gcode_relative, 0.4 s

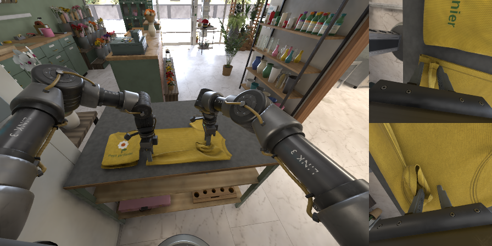R 616 -72 826, -19 -3 -98, 97 15 -19, 33. L 488 214 827, -28 -5 -96, 95 15 -28, 33. Base. Camera 133 8 1403, 73 7 -68, 10 -100 0

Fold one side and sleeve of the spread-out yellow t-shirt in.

T1 G91 G1 X5.6 Y1.0 Z-0.1 A0.9 B-4.6 C0.0 S33.2
T2 G91 G1 X5.9 Y0.8 Z0.4 A1.1 B-5.6 C-0.1 S33.4
